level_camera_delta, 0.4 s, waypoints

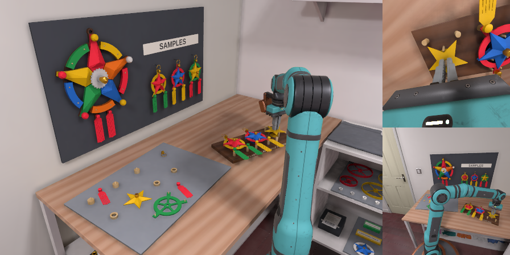R 415 642 1310, 0 100 0, -86 0 -50, 7. Camera 708, 0 44 90, 100 1 0

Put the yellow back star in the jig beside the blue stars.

R500507500500500500493
